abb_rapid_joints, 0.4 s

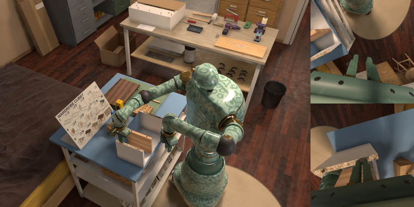R joints 81 14 -57 63 110 -134 -126, 607 -132 199, 1 0 -100, 57 -82 1, 6. L joints 138 36 -112 110 -92 100 -146, 432 154 354, 3 1 -100, 2 100 1, 22. Torso joints 305. Base. Camera 899 946 1562, -32 -65 -69, -90 44 0
T_ROB_R: MoveAbsJ [81.1,13.7,-57.2,62.7,109.6,-133.5,-125.6], vmax, fine, tool0;
T_ROB_R: g_MoveTo 6.2;
T_ROB_L: MoveAbsJ [138.1,36.3,-111.9,110.4,-91.9,99.8,-145.6], vmax, fine, tool0;
T_ROB_L: g_MoveTo 21.8;
Set_torso [304.7];
Set_base [0.0,0.0,0.0];

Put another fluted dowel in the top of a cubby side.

T_ROB_R: MoveAbsJ [80.5,14.2,-57.0,63.6,109.3,-133.0,-125.8], vmax, fine, tool0;
T_ROB_R: g_MoveTo 16.2;
T_ROB_L: MoveAbsJ [138.2,36.3,-111.9,110.5,-91.9,99.9,-145.6], vmax, fine, tool0;
Set_base [0.0,0.1,0.0];
